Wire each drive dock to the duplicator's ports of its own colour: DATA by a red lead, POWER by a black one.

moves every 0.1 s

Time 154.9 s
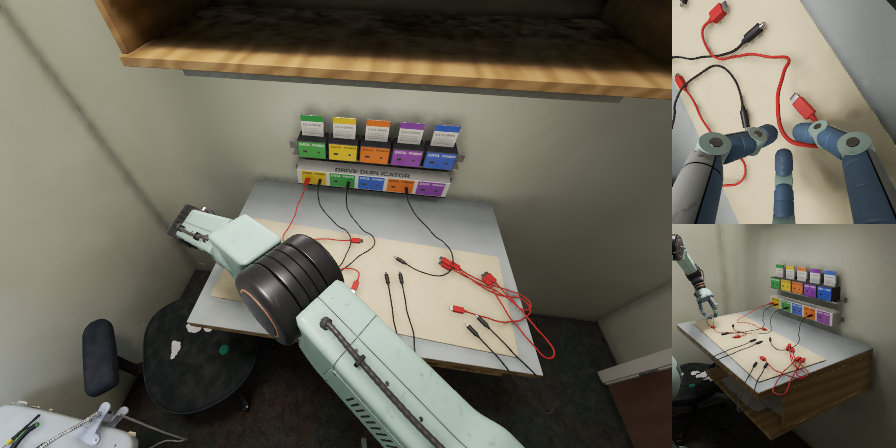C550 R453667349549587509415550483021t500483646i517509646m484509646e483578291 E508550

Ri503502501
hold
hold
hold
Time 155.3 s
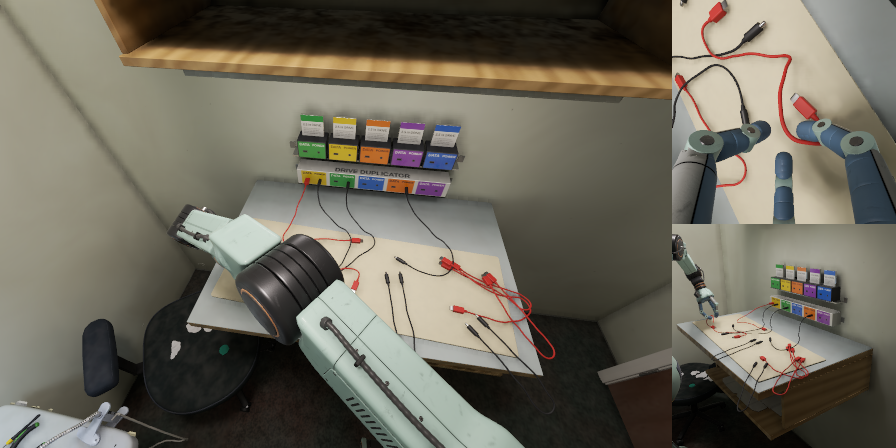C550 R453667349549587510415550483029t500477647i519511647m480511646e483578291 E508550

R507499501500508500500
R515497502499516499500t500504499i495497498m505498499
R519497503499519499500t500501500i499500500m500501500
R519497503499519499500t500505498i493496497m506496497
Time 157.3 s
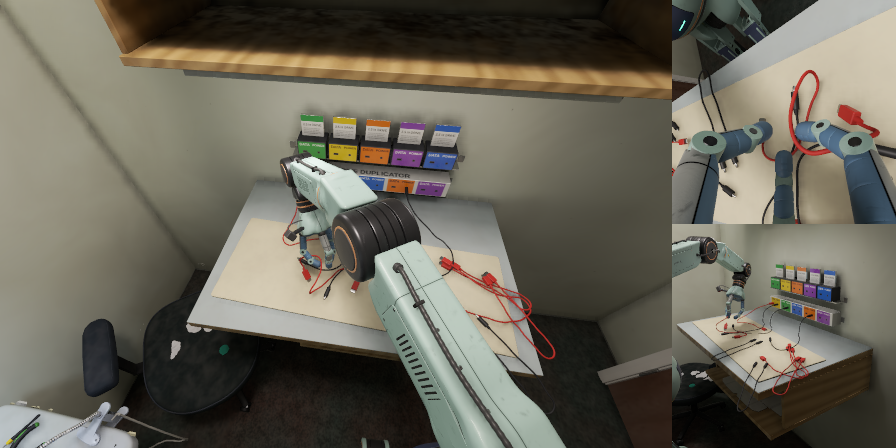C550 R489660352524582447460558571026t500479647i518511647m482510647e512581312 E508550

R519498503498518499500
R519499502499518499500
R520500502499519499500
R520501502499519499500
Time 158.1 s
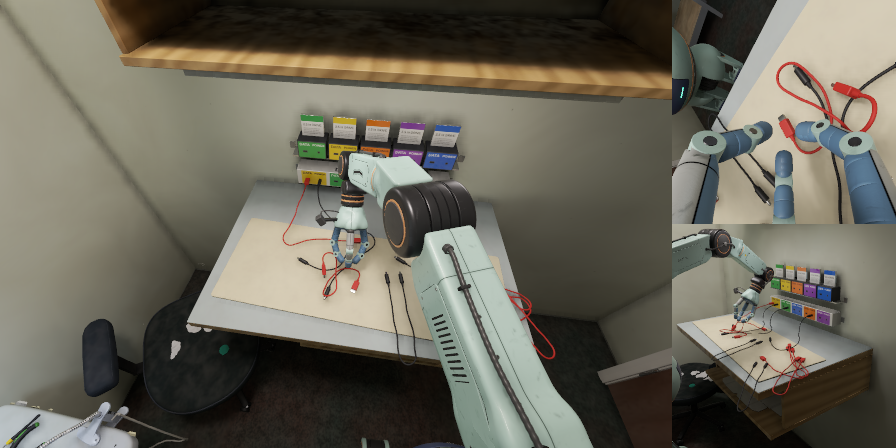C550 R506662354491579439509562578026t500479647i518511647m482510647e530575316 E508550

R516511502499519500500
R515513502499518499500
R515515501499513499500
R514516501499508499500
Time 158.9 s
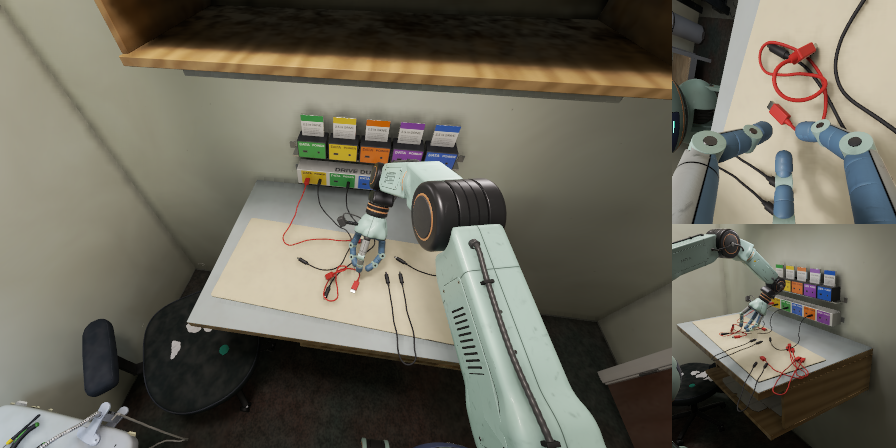C550 R515670355475578442531563571026t500479647i518511647m482510647e540576318 E508550

hold
hold
hold
hold
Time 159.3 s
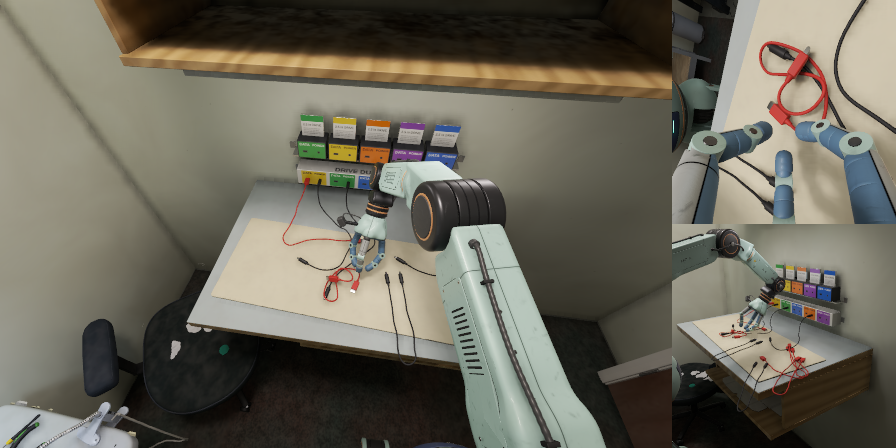C550 R515670355475578442531563571026t500479647i518511647m482510647e540576318 E508550

hold
hold
R500500499506501497500
R499499498513502494500
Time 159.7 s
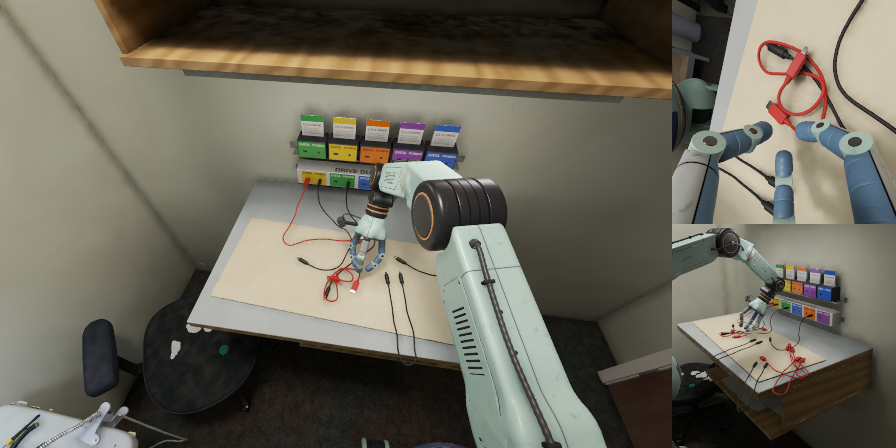C550 R515670355476580445532560573026t500479647i518511647m482510647e540573317 E508550

R499498497516502493500
R499499497515501493500
R497499494512501495500
R496500491508501496500
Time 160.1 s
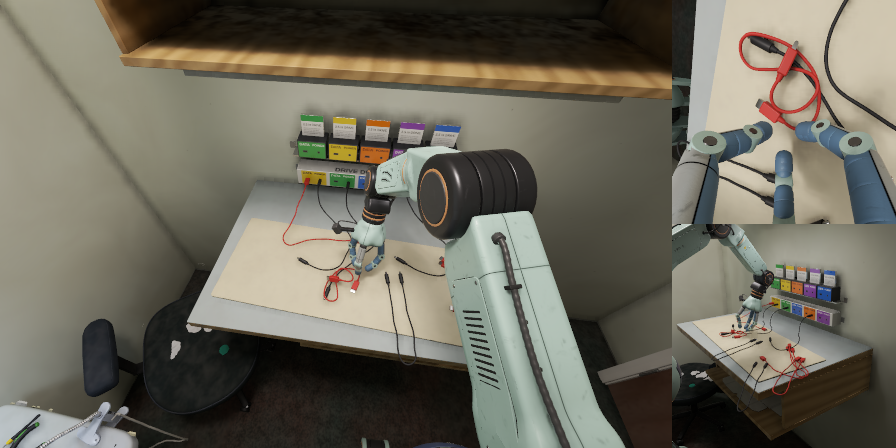C550 R514670354483592464539540583026t500479647i518511647m482510647e537558310 E508550

R497500494505501498500
R499500498
R500500500500500500500
hold
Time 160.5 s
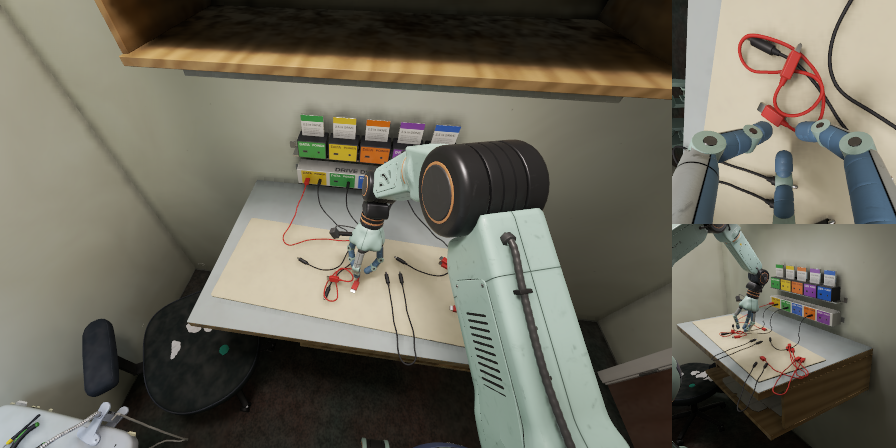C550 R513670352484593468540536584026t500479647i518511647m482510647e537554308 E508550

R500501499499500500500
R497504493494500503500
R494506486489500505500
R493508485488500505500
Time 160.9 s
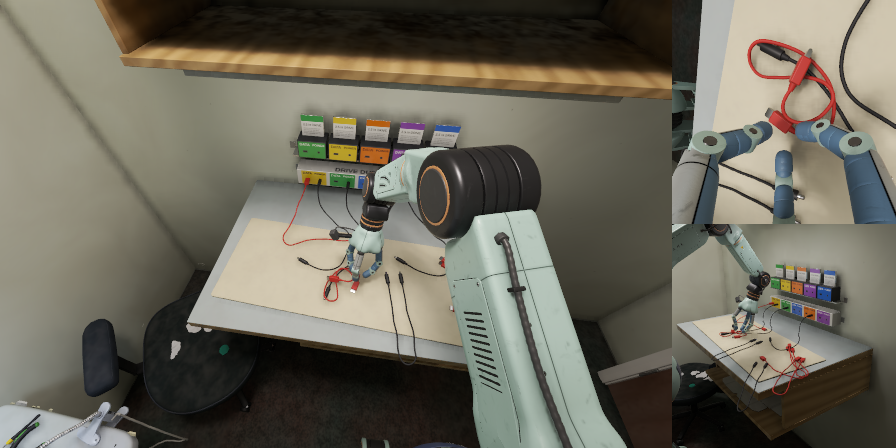C550 R512672349481590460539544581026t500479647i518511647m482510647e537558310 E508550

R494509486490500505500
R495509489
R497510492498500501500
R499509496
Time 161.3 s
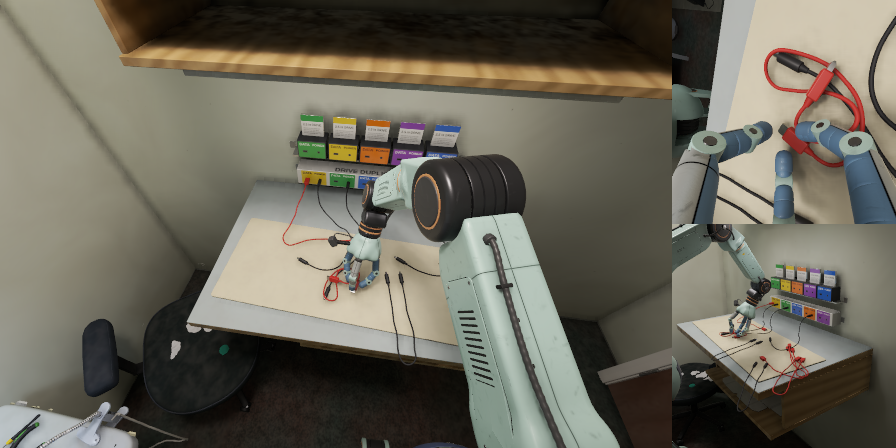C550 R510675344477585452537553576026t500479647i518511647m482510647e536562313 E508550

R500509499
R500507501
R500506501
hold
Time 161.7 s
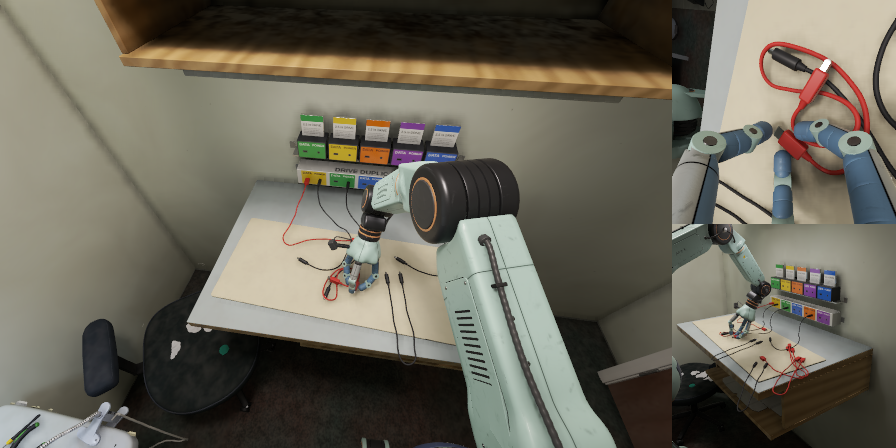C550 R510678344477585452537553576025t500479647i518509646m481508646e536564313 E508550

hold
Ri501503501m500504501
Ri501504501
Ri490496501m510497501
Ri482492493m517493494
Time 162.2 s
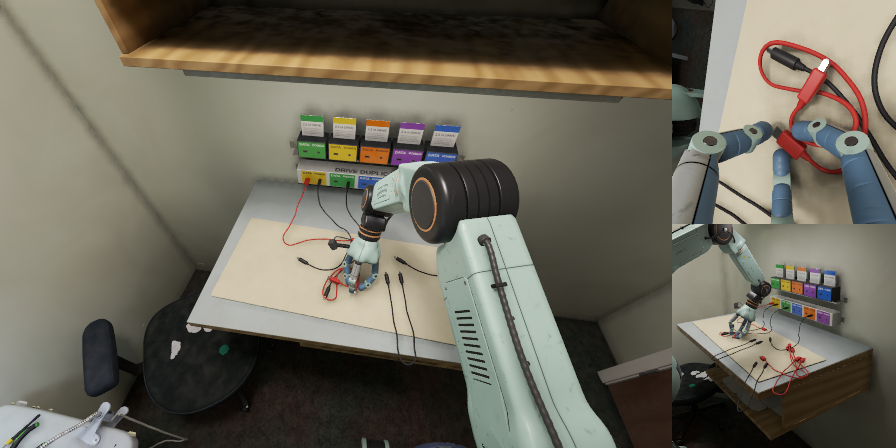C550 R510678344477585452537553576020t500479647i515506647m484506647e536564313 E508550

Ri484493493m516494494
Ri489498495m512498495
Ri490500496m513501496
hold
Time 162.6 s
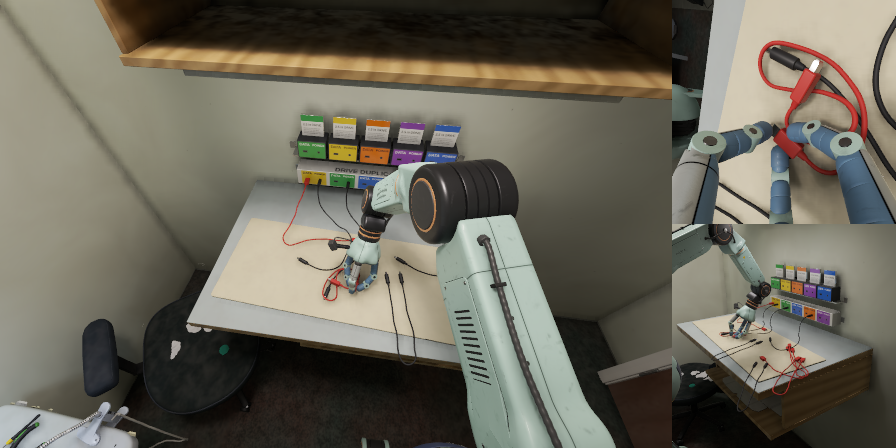C550 R510679344477585452537553576017t500479647i514504646m486503646e536564313 E508550

Rm512500495
Ri490500496
hold
hold
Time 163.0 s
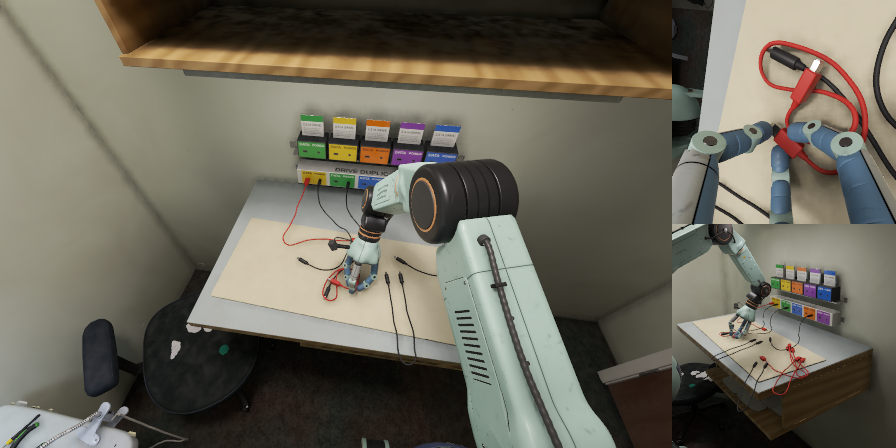C550 R510679344477585452537553576017t500479647i514504646m487503646e536564313 E508550

R499499500
R499497500
R500494500
R500491500
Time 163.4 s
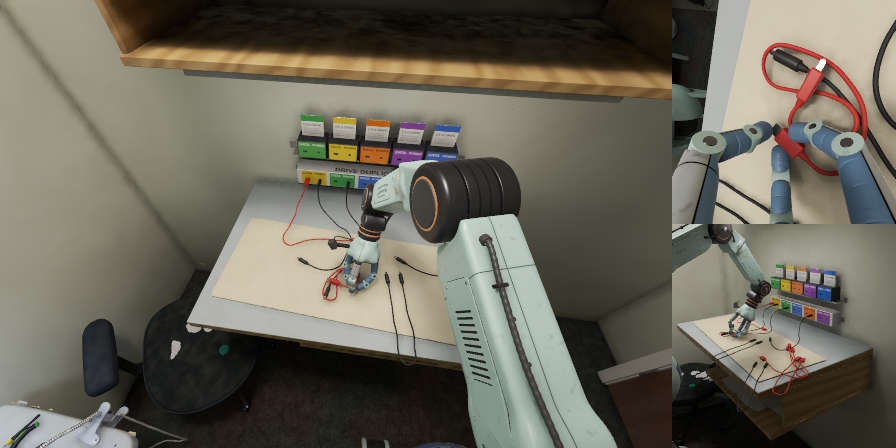C550 R510677344477585452537553576017t500479647i514505646m487503646e536563313 E508550

R500489500
R500490500
R500494500
hold
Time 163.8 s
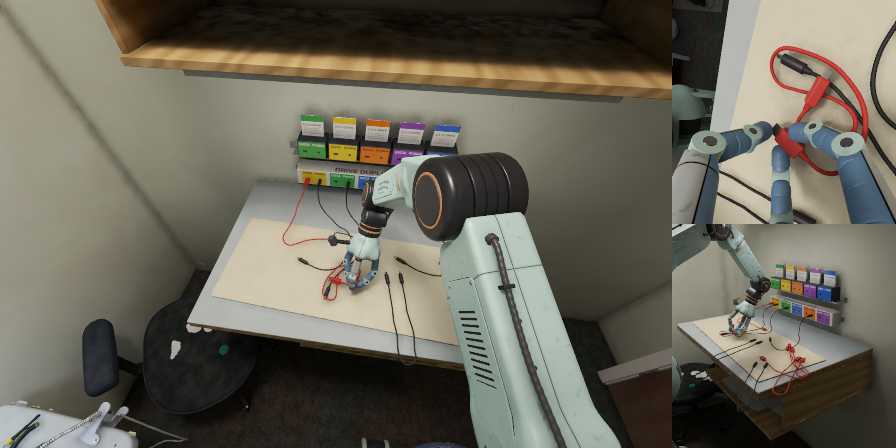C550 R510673344477585452537553576017t500479647i514505646m487504646e537561312 E508550

hold
hold
R492499489
R484499479
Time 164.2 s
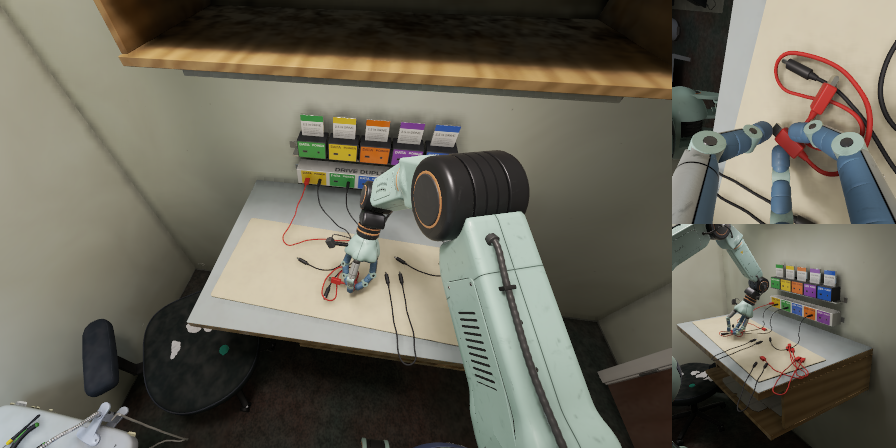C550 R507673340477585452537553576017t500479647i514505646m487504646e536560311 E508550

R483503479
R487508485
R494510493
R499509498
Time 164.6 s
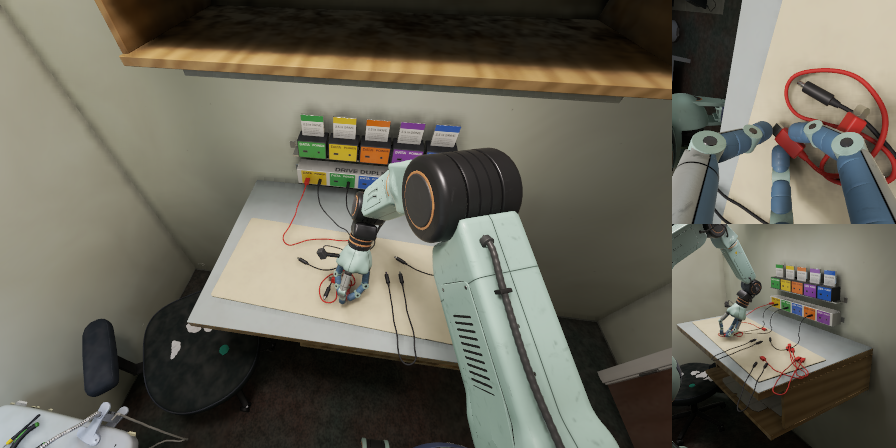C550 R503676335477585452537553576017t500479647i514506646m487504646e533558310 E508550

R500506500
R500504500
R500503500
hold
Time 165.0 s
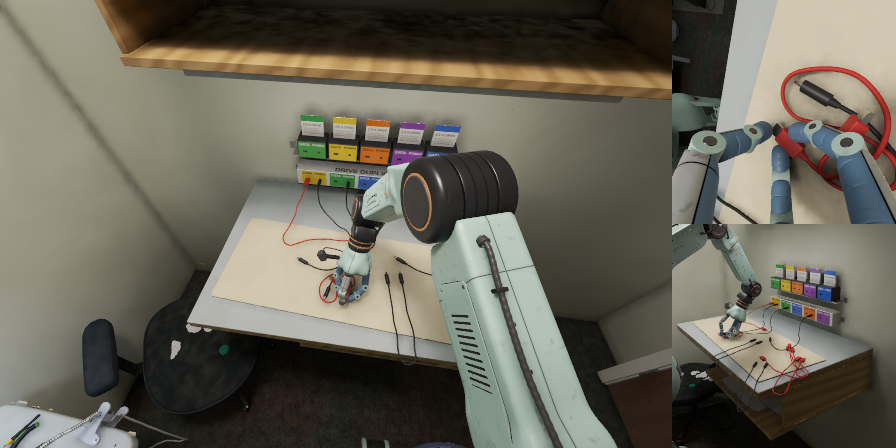C550 R503678335477585452537553576017t500479647i514505646m487504646e532559310 E508550

hold
hold
Ri491498496m509498496
Ri496500498m505500498
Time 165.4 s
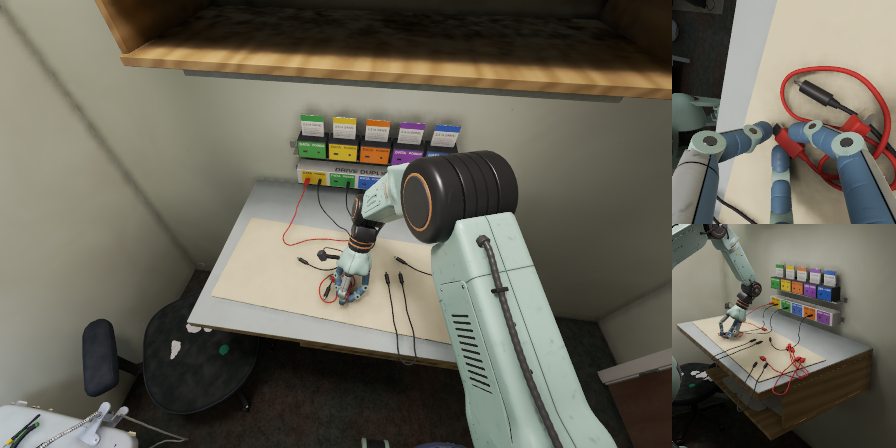C550 R503678335477585452537553576017t500479647i514505646m487503646e532559310 E508550

Ri500501500m500501500
Rt500497500i502502500m498502500
Rt500495500i503502500m496503500
Rt500494500i508506500m490507500
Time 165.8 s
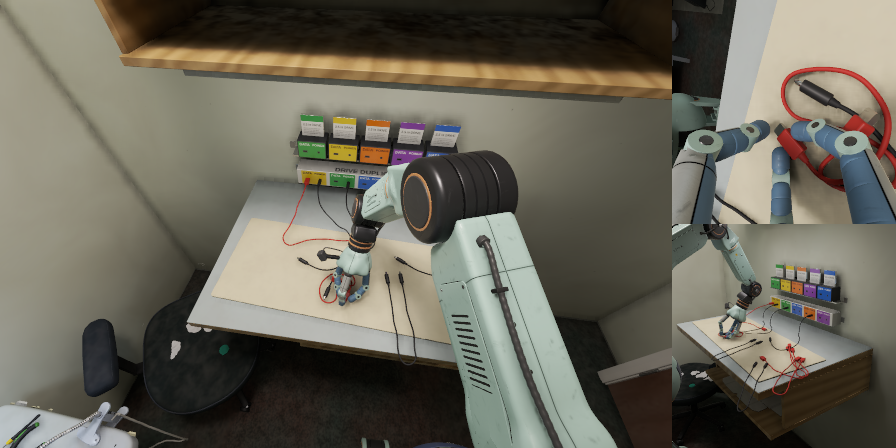C550 R503678335477585452537553576025t500475647i517507646m484506646e532559310 E508550

Rt500497500i508507500m492508500
Rm495506501
R500500500i504505501m498504501
Ri504505502m498504502
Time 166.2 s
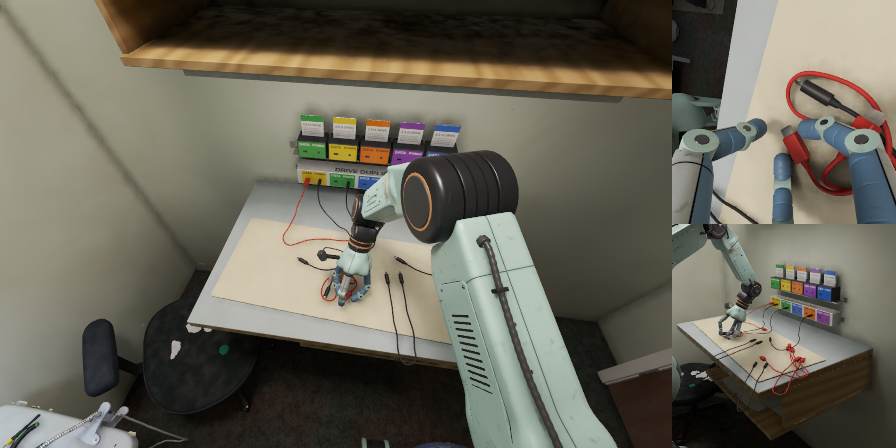C550 R503678335477585452537553576035t500473647i522511645m479511646e532559311 E508550

Ri503505502
Rm497505501
Ri504505502m497505501
R500501501t500501500i504506502
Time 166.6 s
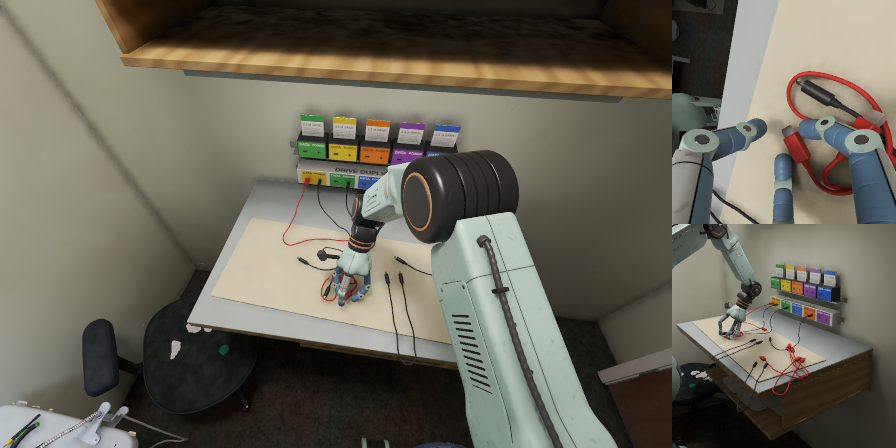C550 R503678335477585452537553576035t500473647i522512646m478512646e532559311 E508550

Rm497505502
R500499501m497505502
R500497500i504506502m496506502
R500494500m497505501
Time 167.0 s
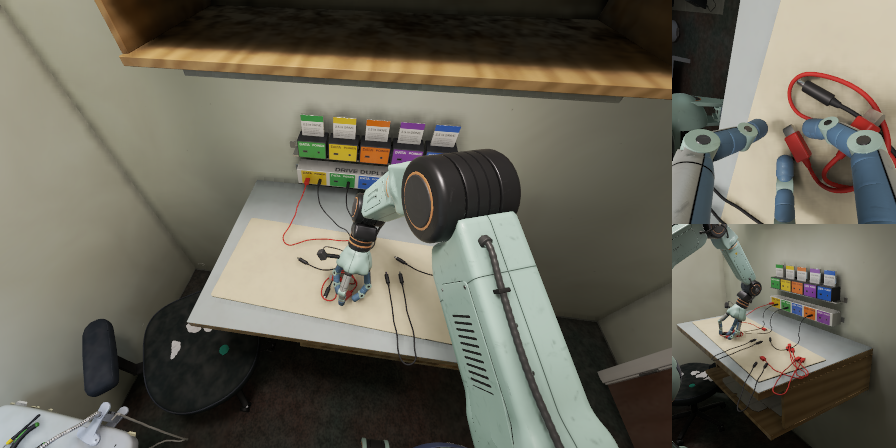C550 R503677335477585452537553576040t500474647i525516647m476516647e532558310 E508550

R500491500
R500492500i499498500m501498500
R500496500i498496499m502496499
Ri497496499
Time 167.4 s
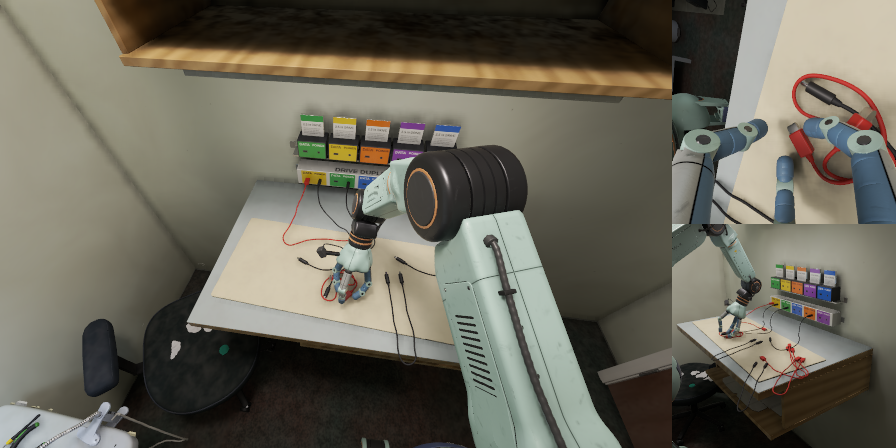C550 R503674335477585452537553576039t500474647i524514647m476514647e533556309 E508550

Ri498498499
Rt500503500i497498500m503498500
R503499503499505501500t500505500i495497500m505497500
R508497507497511502500t500502499i498499499m502499499
R511496509496515503500t500510496i488493495m512493495
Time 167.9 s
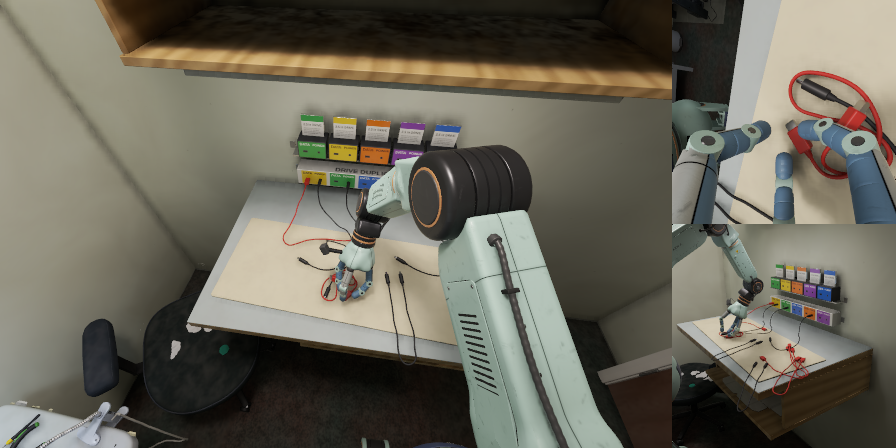C550 R505673337472583452542555572030t500477647i520512647m480512647e535557310 E508550

R511497509496516503500t500503499i497498499m503498499
R511497509496516503500t500508497i491494496m509494496
R511496509496516503500t500496502i504502502m496502502
R512495511497512503500
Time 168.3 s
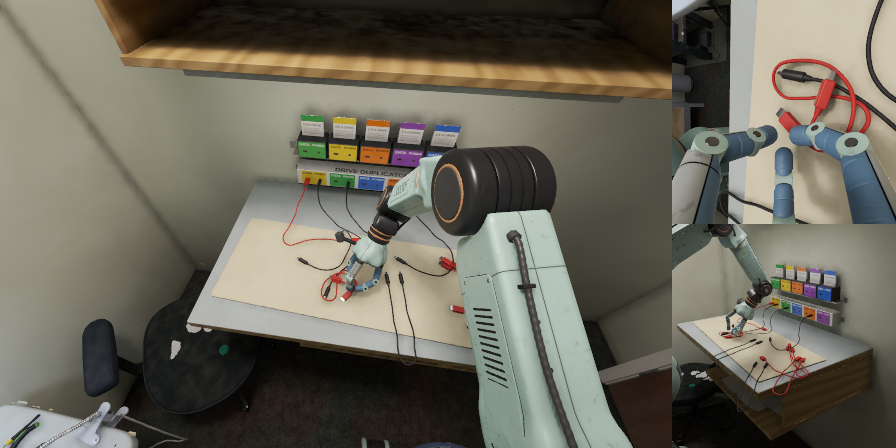C550 R509672341458579456555561557015t500484644i513507644m487507644e543557311 E508550

R513495513498508502500
R510496510
R504498504500501500500
hold
